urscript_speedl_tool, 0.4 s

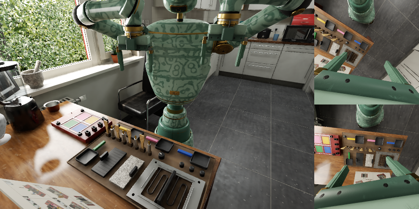R -85 180 615, 0 100 0, 98 0 -19, 110. L 227 143 567, 0 100 0, 98 0 -19, 110. Base. Camera 595, 0 49 87, 100 0 0

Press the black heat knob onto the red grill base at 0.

speedl(in_tool([0.000, 0.000, 0.000, 0.00, 0.00, 0.00]), a=5) # right
rq_move(0) # right
speedl(in_tool([0.000, 0.000, 0.000, 0.00, 0.00, 0.00]), a=5) # left
rq_move(0) # left
set_base([0.078, 0.075, 0.519])
